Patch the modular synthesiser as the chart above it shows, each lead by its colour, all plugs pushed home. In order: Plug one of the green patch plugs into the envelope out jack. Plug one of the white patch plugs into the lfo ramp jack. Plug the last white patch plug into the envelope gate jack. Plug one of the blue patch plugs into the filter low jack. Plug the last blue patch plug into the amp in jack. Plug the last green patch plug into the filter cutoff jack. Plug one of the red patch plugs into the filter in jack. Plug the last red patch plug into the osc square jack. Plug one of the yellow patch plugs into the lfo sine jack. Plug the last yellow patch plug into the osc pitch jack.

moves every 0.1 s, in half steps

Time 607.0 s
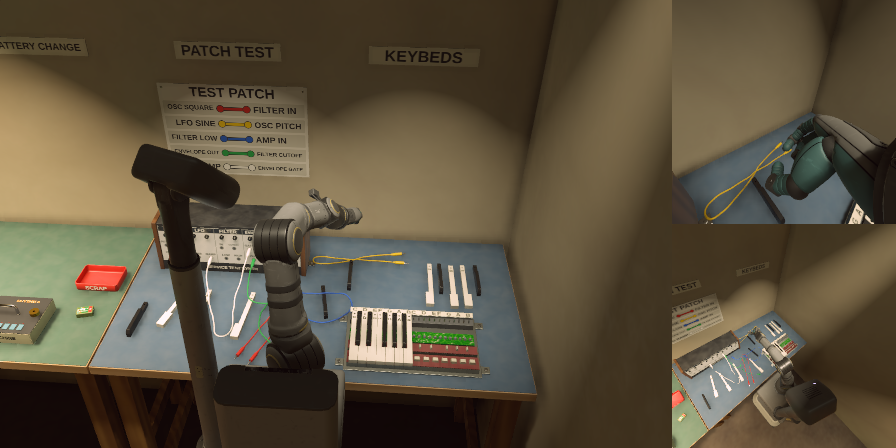C536 R506758606478579557593499537010t514524591i514555592m506536562e471693498

B493533499
B490545499
R494498501500500500500 B487555499
B486562499
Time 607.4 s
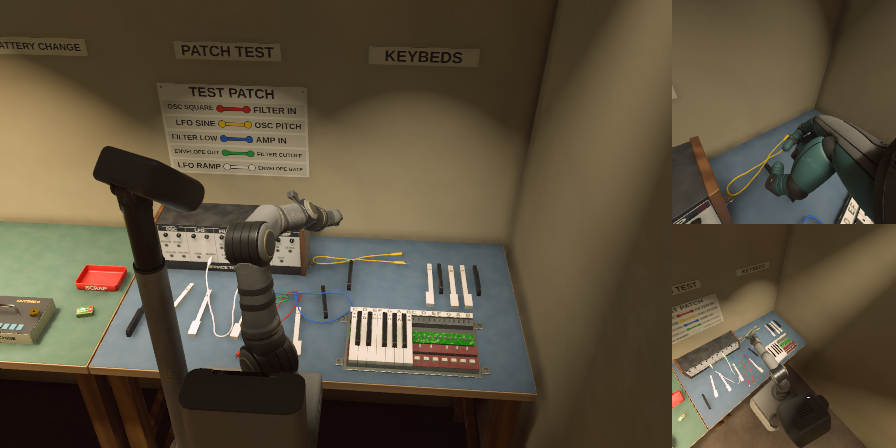C536 R490758603478579557593499537010t514524591i514555592m506536562e455693495

B485565499
B485565499
B486561499
B488555499
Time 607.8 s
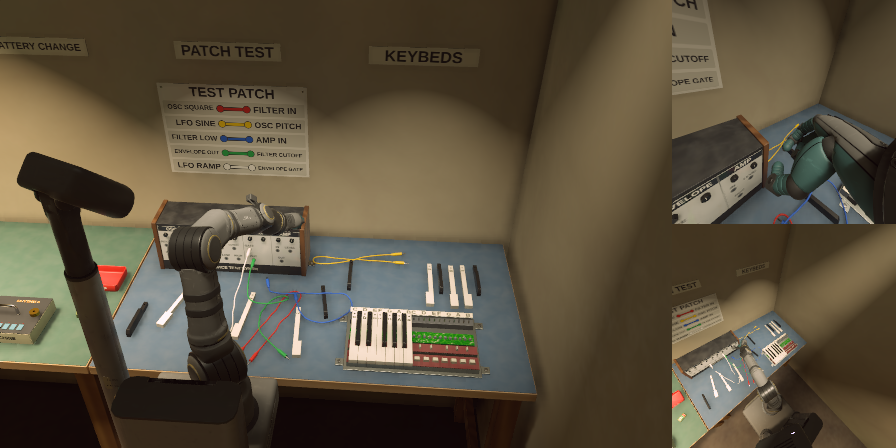C536 R464758599478579557593499536010t514524591i514555592m506536562e429693491

B490545500
B492533500
B495519500
hold
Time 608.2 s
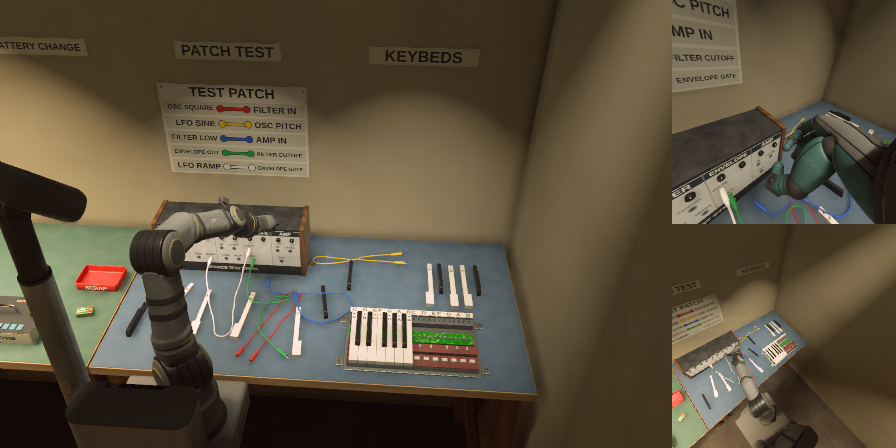C536 R449758596478579557593499536010t514524591i514555592m506536562e414693489

hold
hold
hold
hold
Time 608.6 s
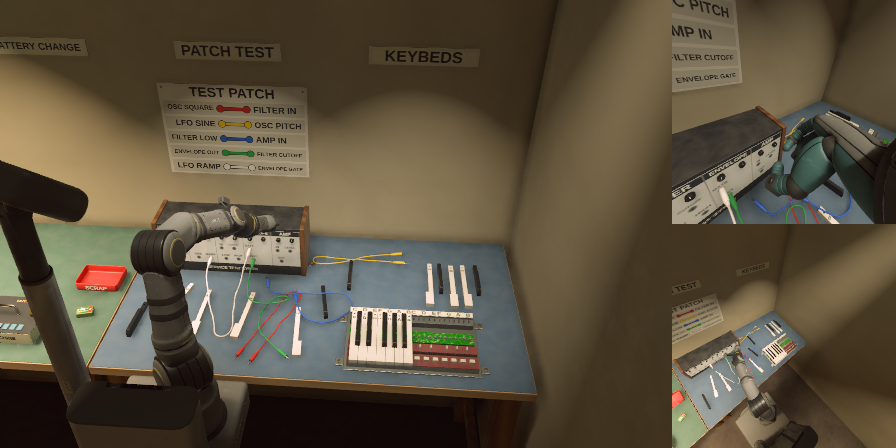C536 R449758596478579557593499536010t514524591i514555592m506536562e414693489

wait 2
R502502501
R502510501e500510500
R502522501e500522500
R500536500e501536498
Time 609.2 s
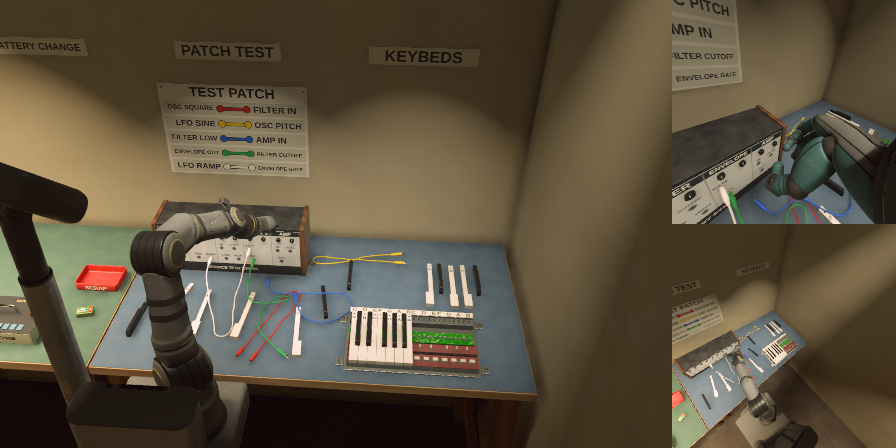C536 R449759596478579557593499536010t514524591i514555592m506536562e414694489

R500548500e500546500
R500560500e496554505
R502562501e496556505
R502564501e496556505
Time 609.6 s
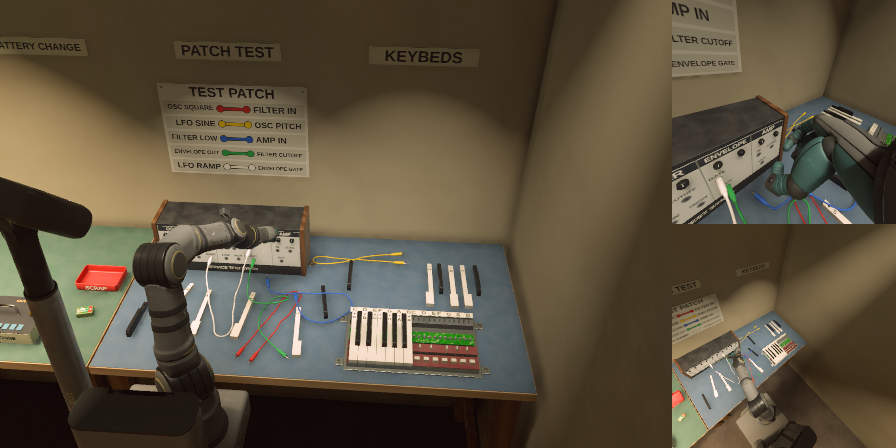C536 R449768596478579557593499536010t514524591i514555592m506536562e414702490

R503556500e500554500
R501554498e500554500
R501552498e500554500
R500552500e500554500
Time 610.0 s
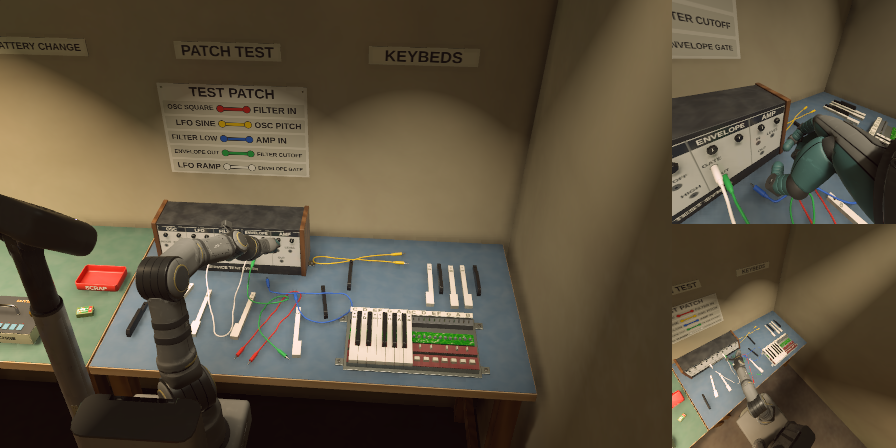C536 R449778596478579557593499536010t514524591i514555592m506536562e414711490

R502554501e500554500
R502554501e500554500
R502552501e500554500
R500552500e500554500
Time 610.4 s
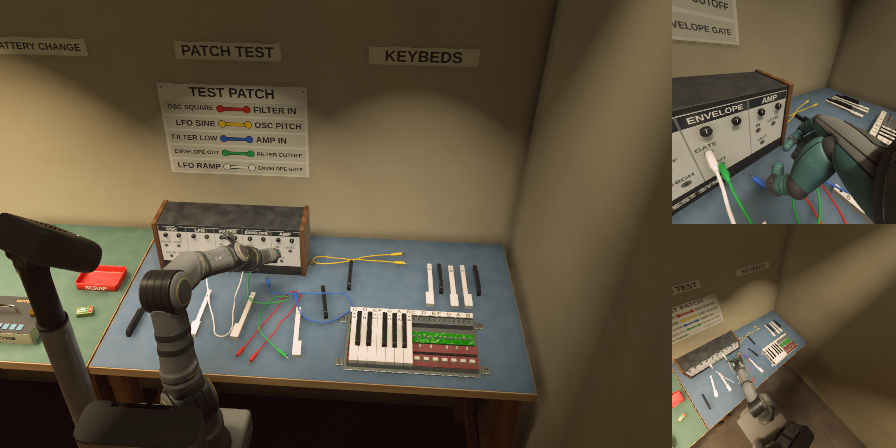C536 R449787596478579557593499536010t514524591i514555592m506536562e413720490

R500552500e501554498
R502554501e500554500
R502554501e500554500
R502552501e500554500
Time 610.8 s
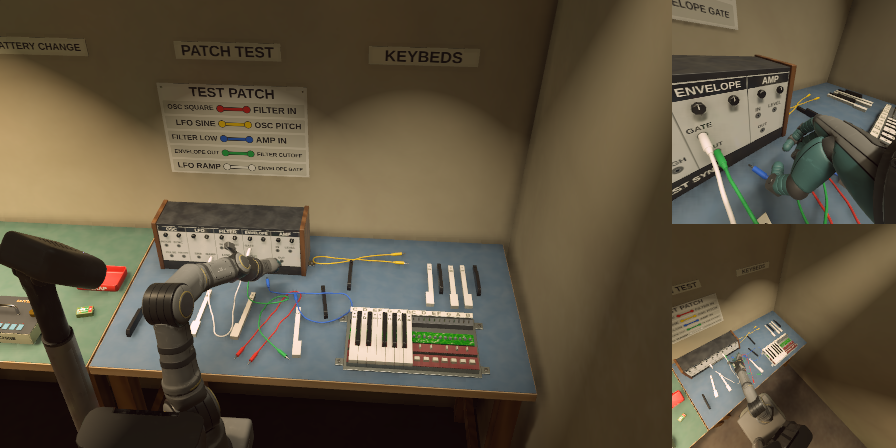C536 R449795596478579557593499536010t514524591i514555592m506536562e414729490

R500552500e501554498
R500550500e503554497
R500544500e505554494
R502532501e505542494
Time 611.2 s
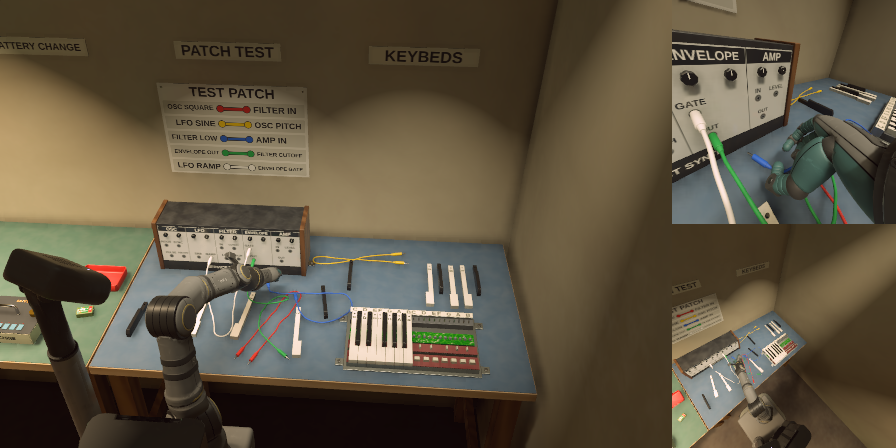C536 R449804596478579557593499536010t514524591i514555592m506536562e414738489

R502518501
hold
hold
hold
R501508514
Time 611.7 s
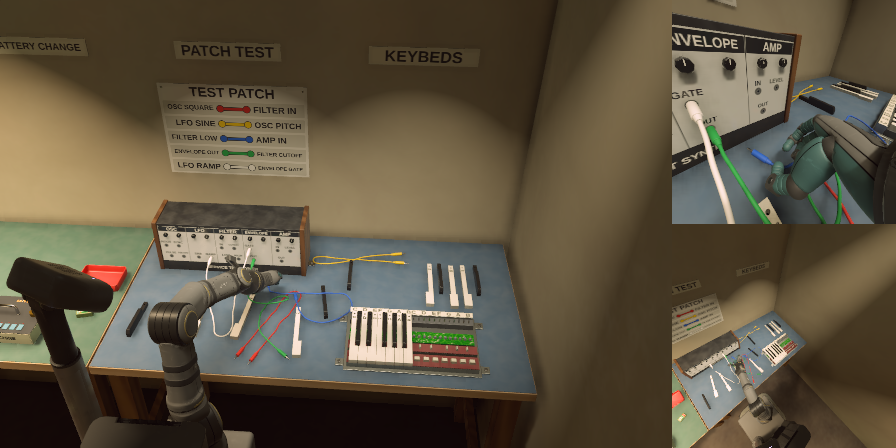C536 R449806596478579557593499536010t514524591i514555592m506536562e414741489

R501516527
R501524540
R502530542
R503536538500500503500
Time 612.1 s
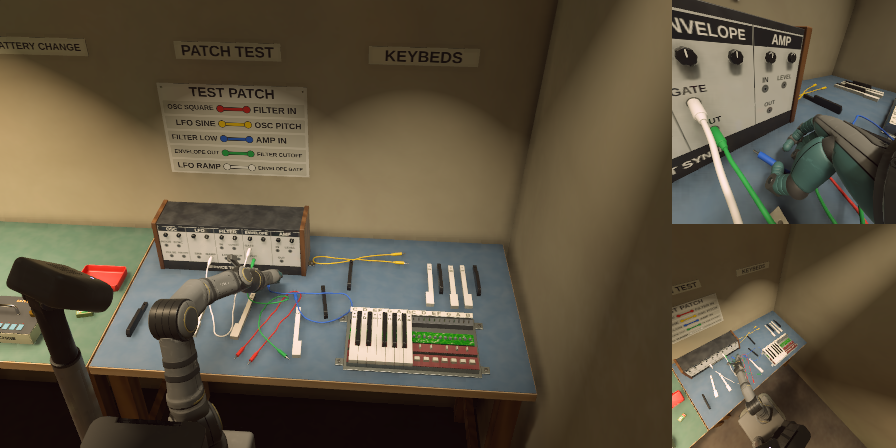C536 R449809601478579557593499536010t514524591i514555592m506536562e413743495

R503542528
R502544517
R501538508
R500526503
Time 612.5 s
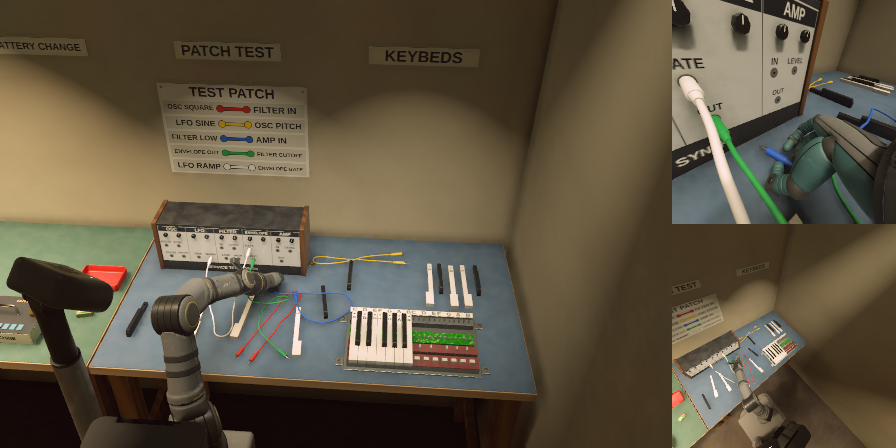C536 R449816605477579557593500536010t514524591i514555592m506536562e412746501

hold
Ri500501500
hold
hold
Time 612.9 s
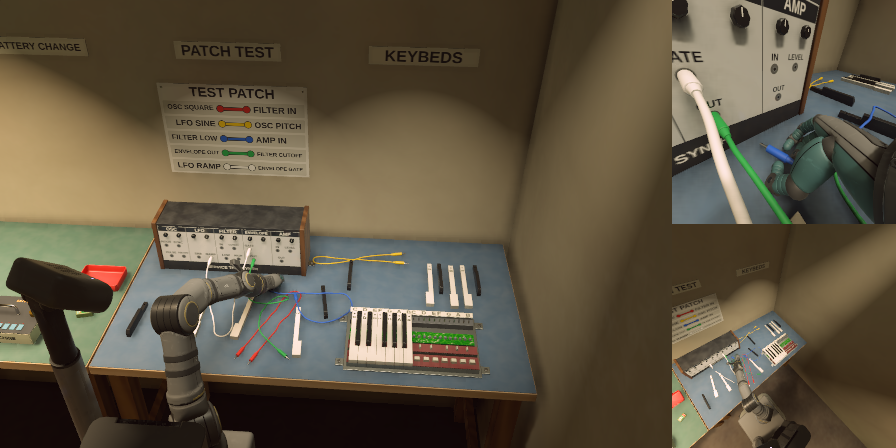C536 R449816605477579558593500537010t515524590i515555591m506536562e412746501

R502508501t500504501i500496501
R502506501
Rt500504500
Rt499503500i500495500
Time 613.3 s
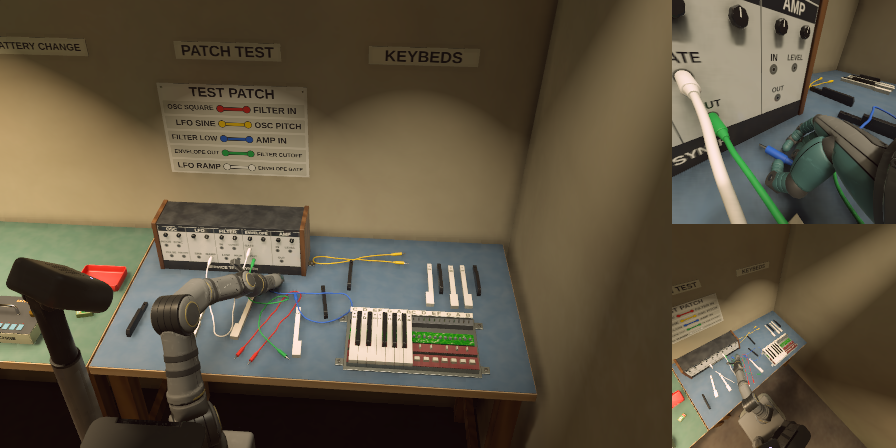C536 R450816605477579558593500536007t515526591i515554592m506536562e412746501

Ri500495500
Rt499500500i500495500
Rt499497500i500495500
R497504500i501495500
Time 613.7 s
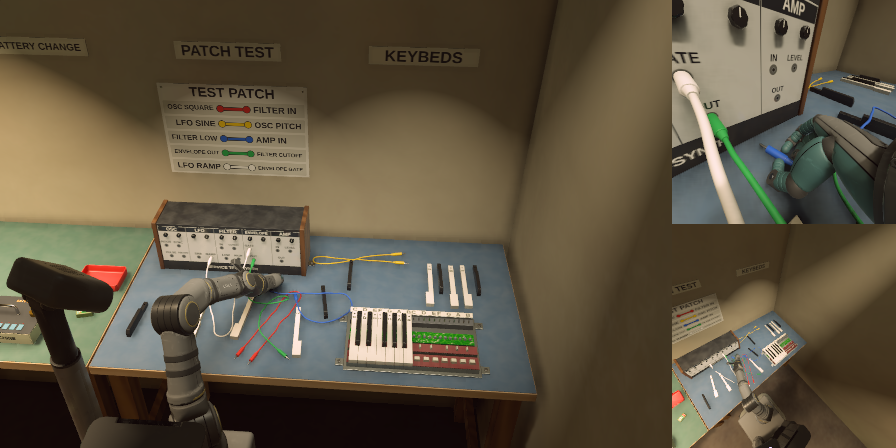C536 R450816605478579558593500536004t515527591i515551592m506536562e412746501

R497488500i501494500
R498464499
R508424491t500499500i501494499
R519390482t501512494i502490493m500500499
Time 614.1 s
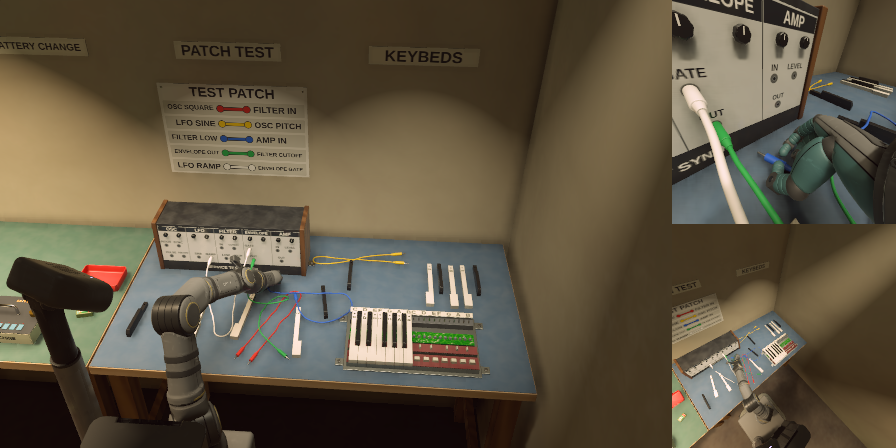C536 R450812605477579557593500536003t514524591i516545592m506536562e413745499

R529364474503502500500t500502500i500498500m499500500
R536352468506506499500t500504501
R539348462506506499500t500502502m500500501
R541348459508508499500t500504501
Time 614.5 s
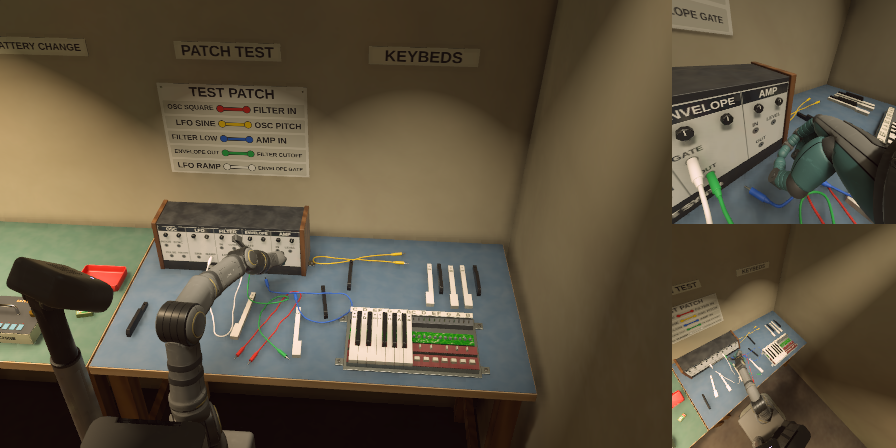C536 R455789600479578559594499534000t515530591i516542592m505536562e419740488

R542350454518508499500t500505500
R542354449530508498500t500505500
R539356442540506499500t501505497i501495497m500500499
R536360434542504498500t501510494i502490493m500500497
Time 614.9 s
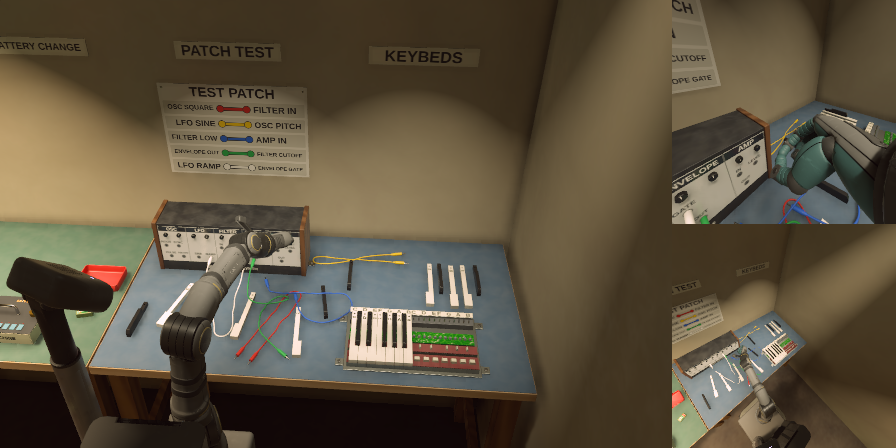C536 R462764593482569570595494530000t515534591i516543592m505536563e425738475

R532362426544504497500t501505497i501494496
R524368416539502496500t500502499i500497498m500500497
R508370414538500497500m500500497
R486372416537498499500t500501499i500499499
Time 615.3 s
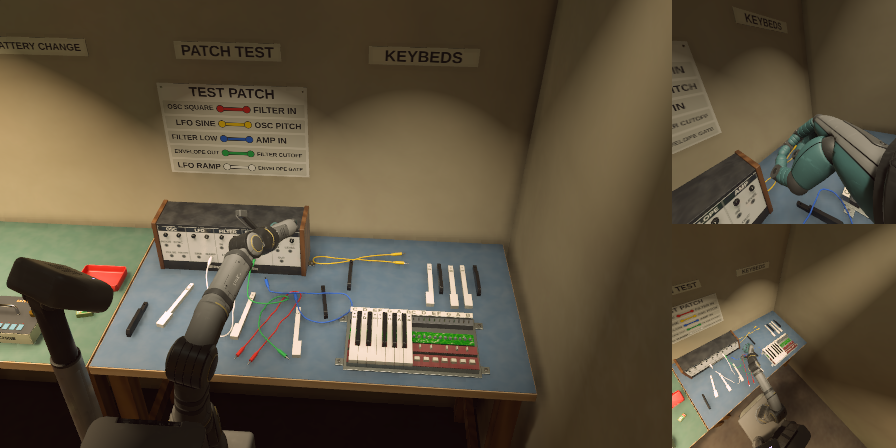C536 R466741580484551584595486526000t514533591i516542591m505537559e430739458

R455374432533498506500m500500498
R425382450527496514500i501499499e501514454
R393408467518494522500e499508476
R374442478509492528500e497506487
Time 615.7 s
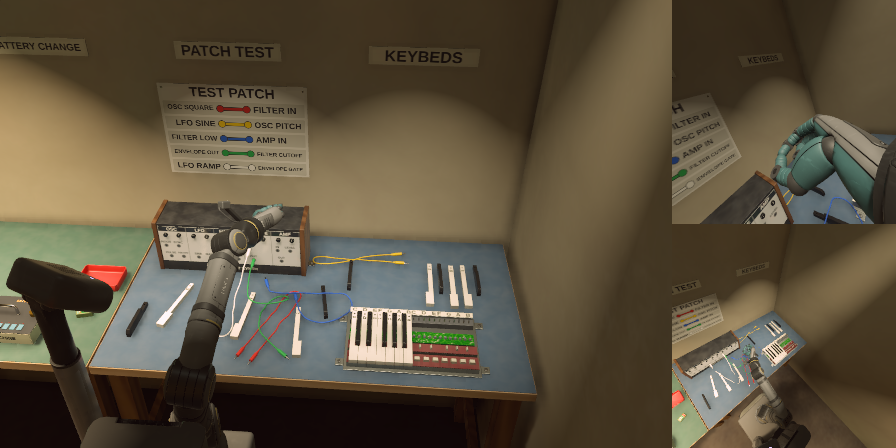C536 R456721570480535591596488526000t514533590i517543591m505537557e431742449

R372502486490492531500e495502493
R384558494474494533500e497500500
R406604508458496533500
R425628526451498532500
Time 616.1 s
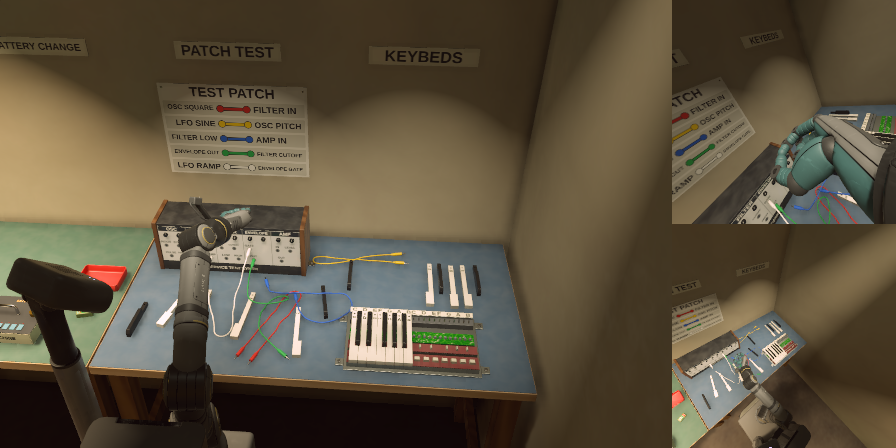C536 R436726568470539587595508529000t514533590i517543591m505537557e430742448

R442638546449500528500
R452640562450504524500
R462640572451506519500
R467638579452510515500
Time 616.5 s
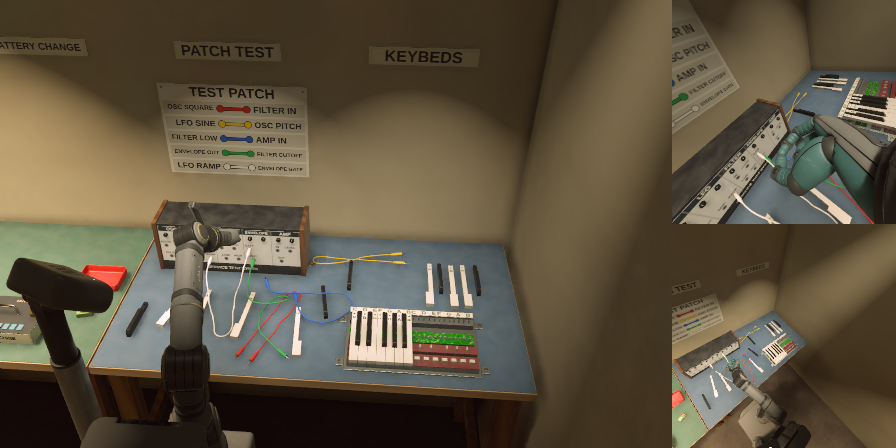C536 R427749576465558574593529522000t514533590i517543591m505537557e427739459

R469636583454510509500
R470634584456512503500
R470636584466512501500
R472636583478510498500
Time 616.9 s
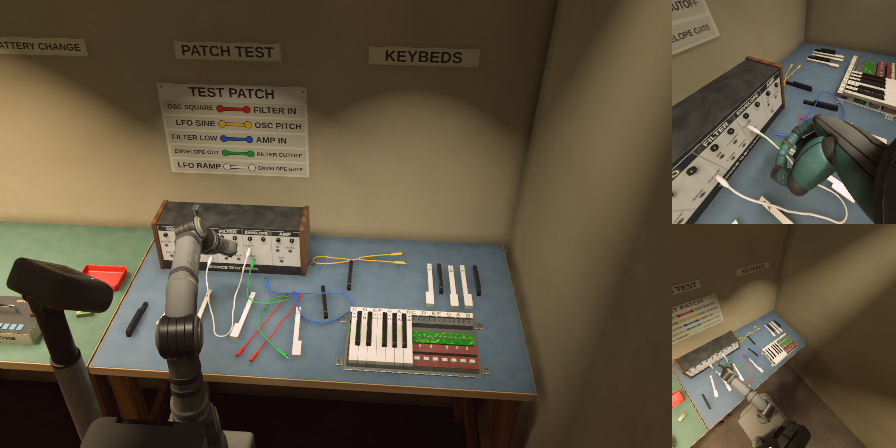C536 R421772589467573559593536508000t514533590i517543591m505537557e420738480

R473636581490508497500
R475632578495506496500
R482620570
R489602561
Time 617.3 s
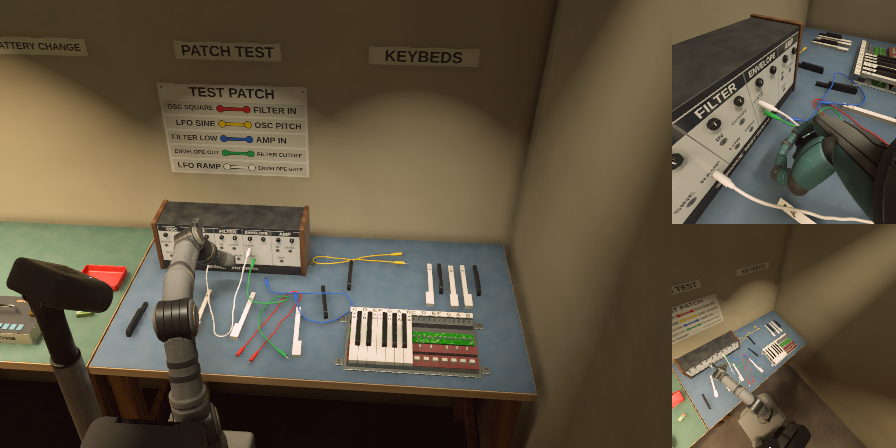C536 R417794602471577557594534502000t514533590i517543591m505537557e414743495

R495578547i500498499
R501556534
R501532521
hold
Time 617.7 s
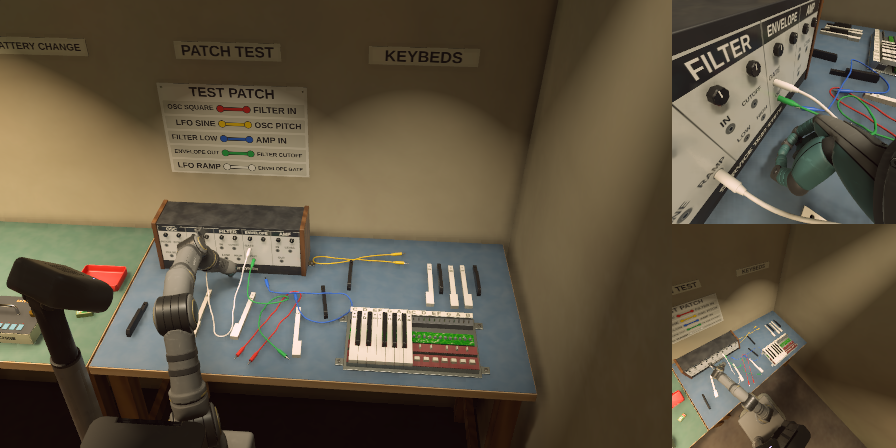C536 R416805609471577557594534502000t514533590i517542591m505537557e412747502

hold
hold
hold
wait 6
R501472498t500500499i500499499m500500501
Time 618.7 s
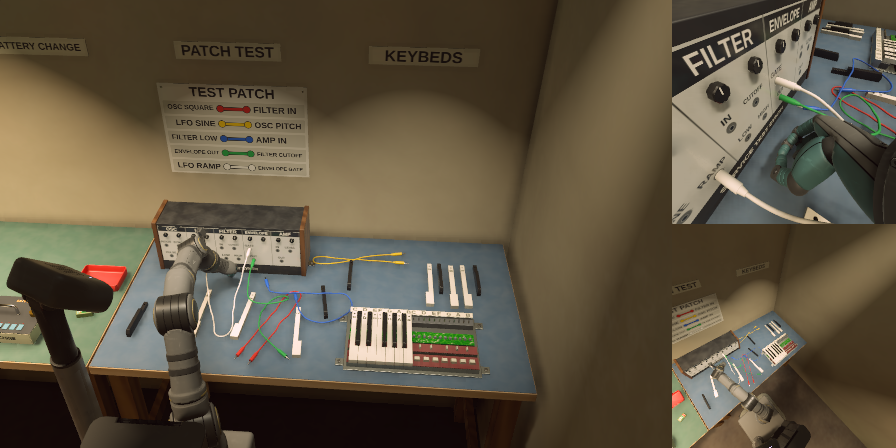C536 R416805609471577557594534502000t514533590i517542591m505537557e412748503

R505442497500500503500t500496500i499505500m500500502
R509398492501496511500t500491500i499512500m500500504
R517368485501490521500t500490502i499513501m500500505
R528346479502486530500t500493500i498509500
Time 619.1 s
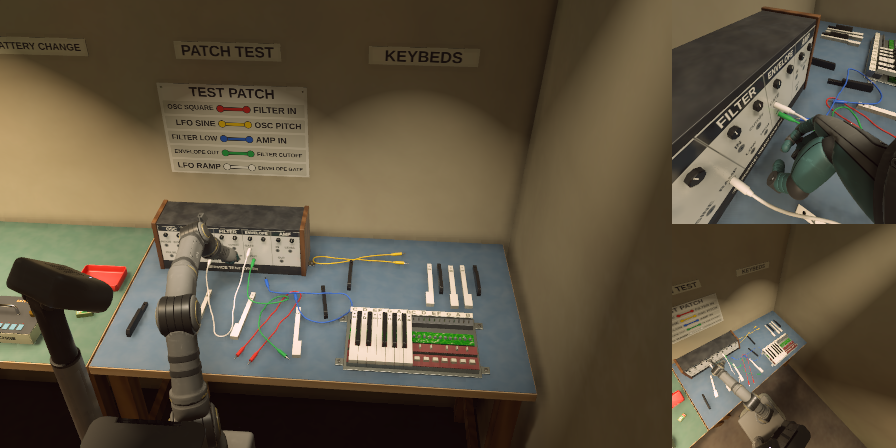C536 R417789608464574556591541504008t514525591i516554592m505536562e414746500

R541348474500482531500t500497500
R575396468501480521500i499501500
R609456464503478505500
R629526465507478482500
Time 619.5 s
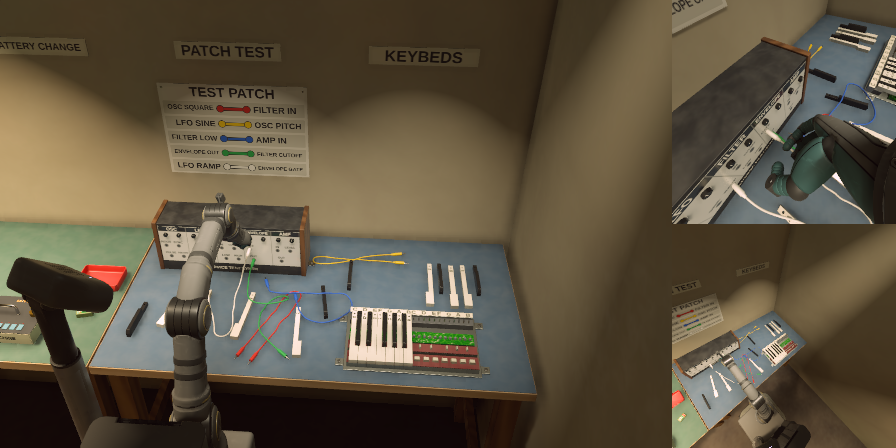C536 R429774602450570552585550515010t514523590i514556592m505536563e421743496

R630572469512478463500
R611610474514480444500
R589630479519482435500
R557632484519484438500
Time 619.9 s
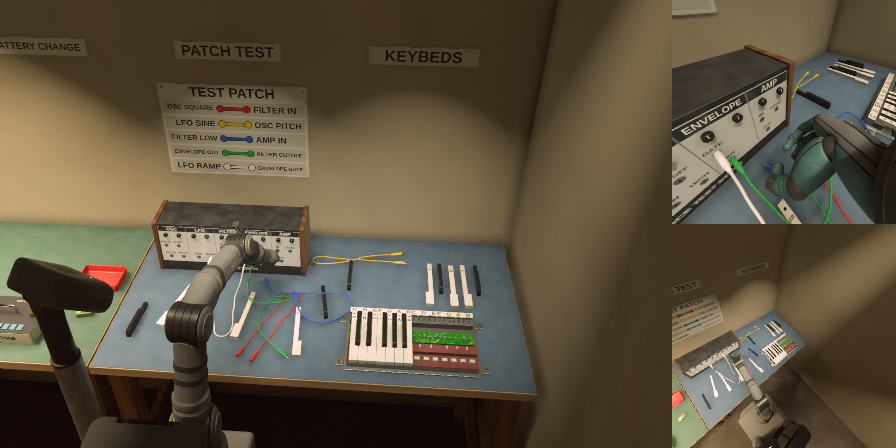C536 R448791598467577554594521527010t514523590i514556592m505536563e423740488

R526622490517486447500
R504596495512490466500
R494570498508492481500
R496540499
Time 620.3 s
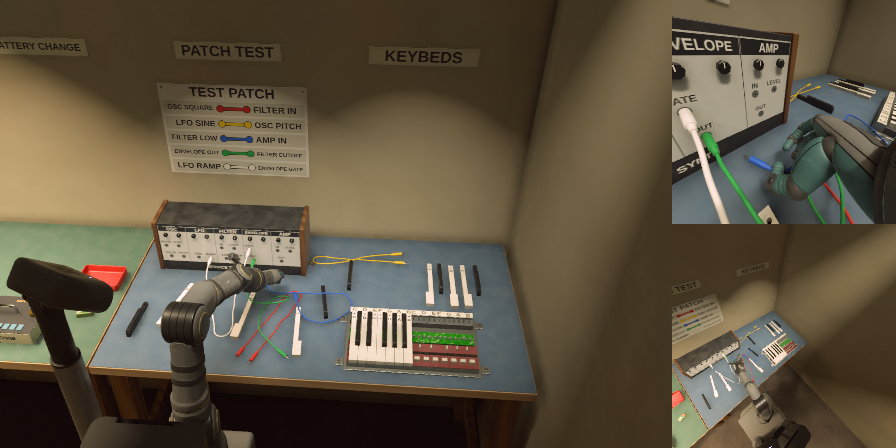C536 R450806598479579558594500534010t514523590i514556592m505536563e421741489

R499520502
hold
hold
hold
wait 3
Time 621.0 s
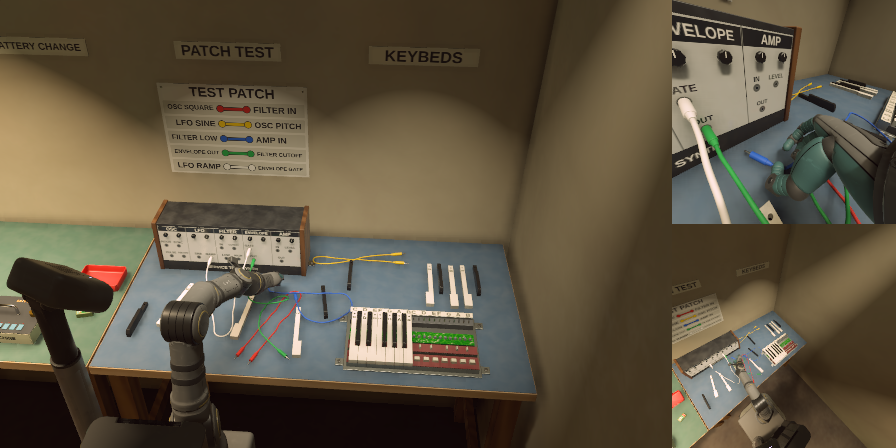C536 R450808598479579558594500534010t514523590i514556592m505536563e420741490

R499504517500502500500
R496508533
R494520542
R494530539
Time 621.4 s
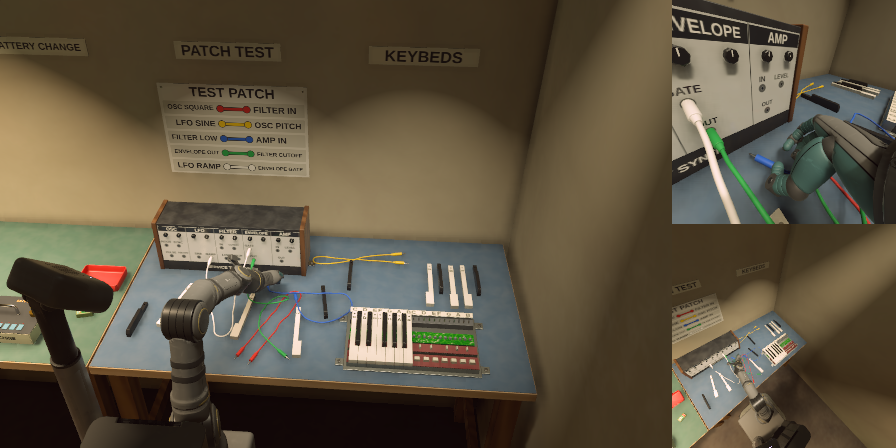C536 R450809602480579558594500533010t514523590i514556592m505536563e419742494

R496538527499500502500
R497538516
R501528506
hold
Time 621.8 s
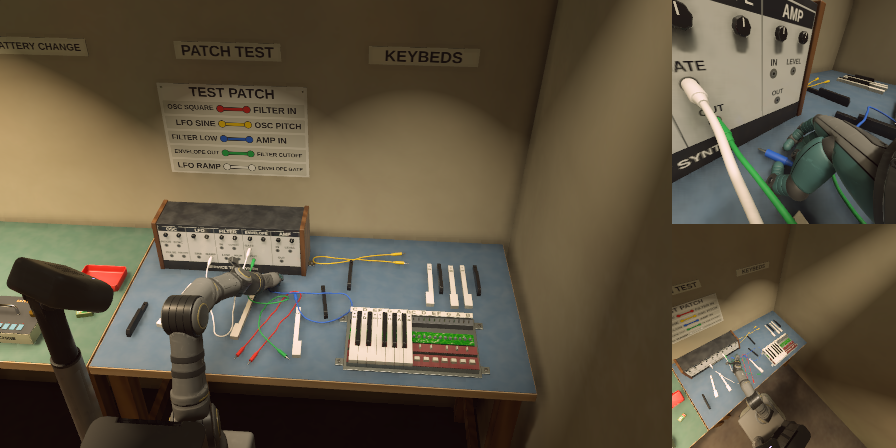C536 R449815605479579558594500533010t514523590i514556592m505536563e418745499

hold
hold
hold
R502500501t500505500i500495500
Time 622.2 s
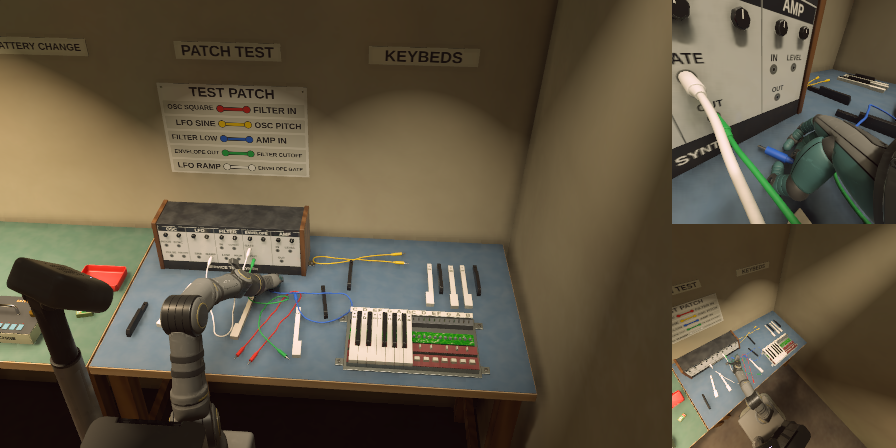C536 R449816605479579558594500533010t514523590i514556592m505536563e418745499

R502502501
Ri501495500
Ri501495500
Ri501495500
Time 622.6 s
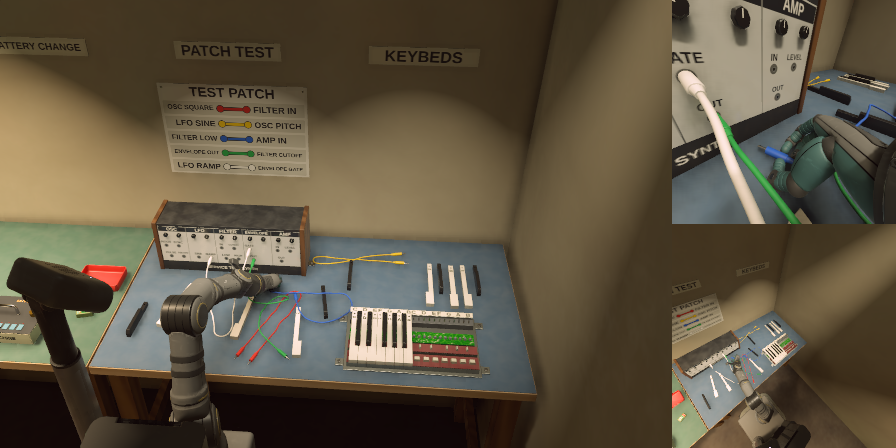C536 R449816605479579558594500533002t515528591i515550592m505536563e418745500

Rt500501500i500495500
Rt500502500i500500499
Rt501504498i501494497m500500499
R500498500t502515491i504485489m500500498
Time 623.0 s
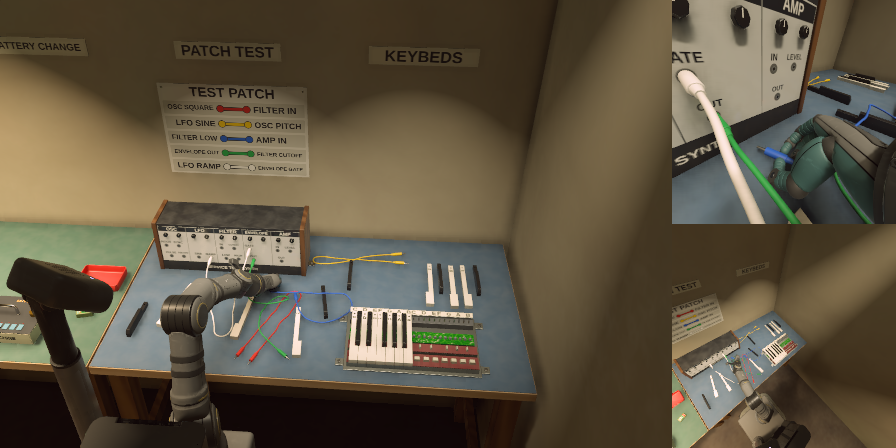C536 R449816605479579558594500533000t515529590i516547591m506536562e418745500

Rt504524482i506477480m500500497
Rt503523485i505479483m500500497
Rt502519488i504482487m500500497
R502498501t502515491i504485490m500500497
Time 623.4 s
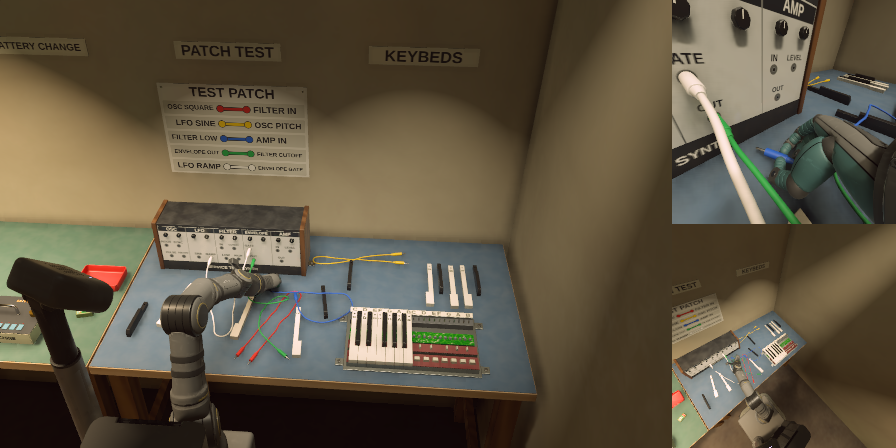C536 R449816605479579558594500533000t515530590i516546592m506537559e418745499

Rt502513492i503486491
Rm500500497
hold
hold
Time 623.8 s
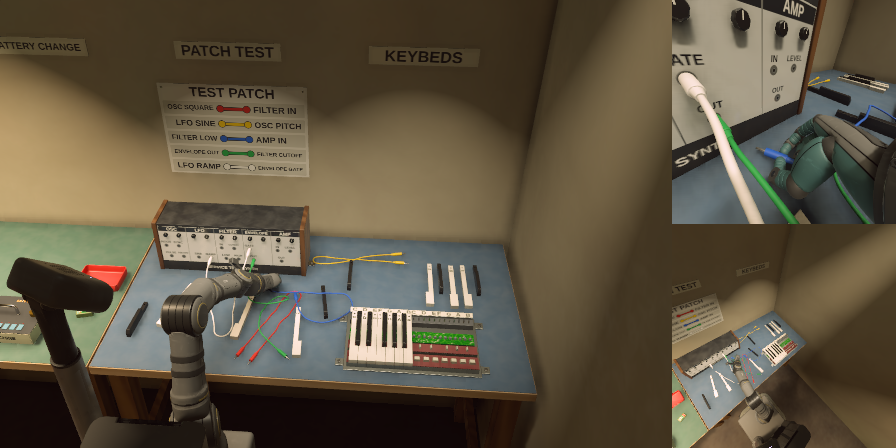C536 R449816605479579558594500533000t515530590i515546592m506537556e418745499

Rm500500498
R501488498
R501466498
R508430493501500498500m500501499
R515394484504502498500
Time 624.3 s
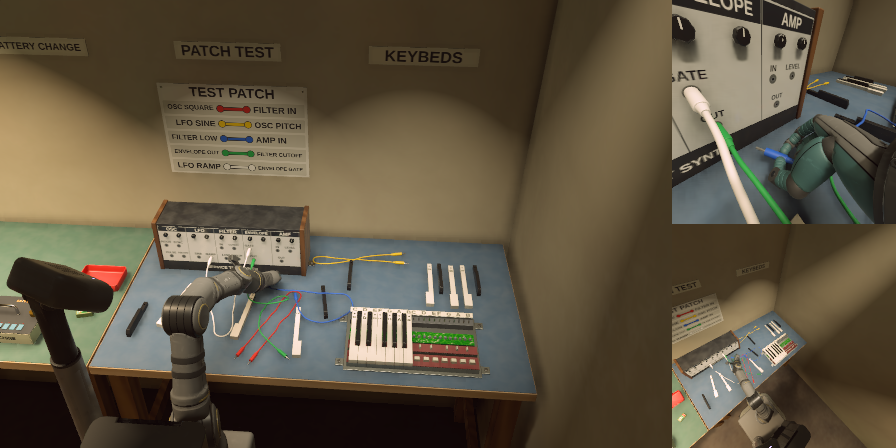C536 R449811605479579558594500533000t515530590i515546592m506537554e419744497

R524368473508502499500
R532350464514500499500
R540346457518500499500
R543342453520500498500
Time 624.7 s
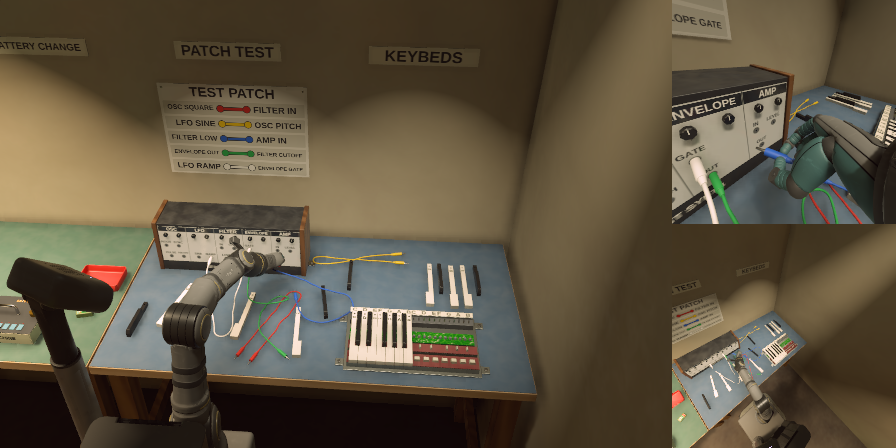C536 R454788600480575563594497533000t515530590i515546592m506538553e422740485

R548346447521500499500
R552350439528500497500
R559360430531500497500
R567370420534500496500
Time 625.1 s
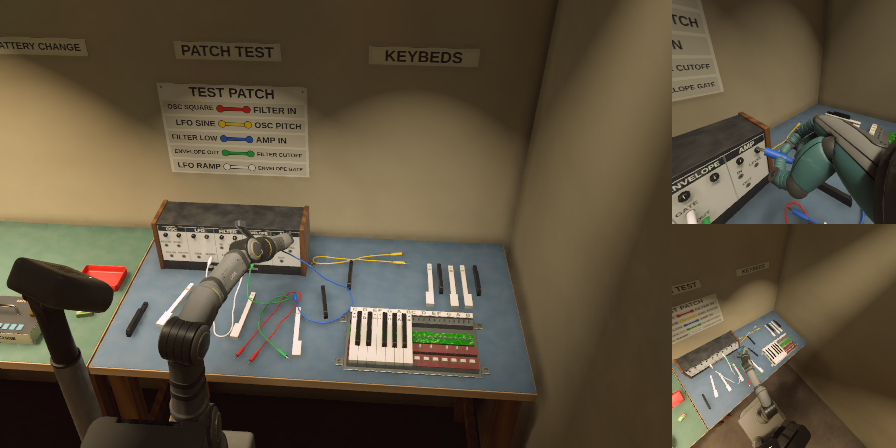C536 R462763591481565573594491532000t515530590i515546592m506538553e424738471

R576382410531500497500
R582394399528500497500e523510411
R578398394527500499500e529516410
R564396392527500501500e531522411
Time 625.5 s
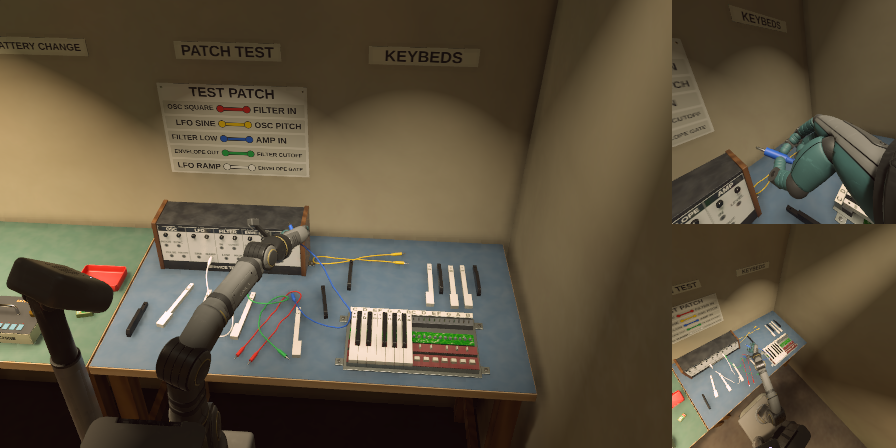C536 R475744575482552583594485530000t515530590i515546592m506538553e427739457

R523392411525502507500e514522429
R467390442522502518500e492514455
R411400482516500528500
R374418516511498534500
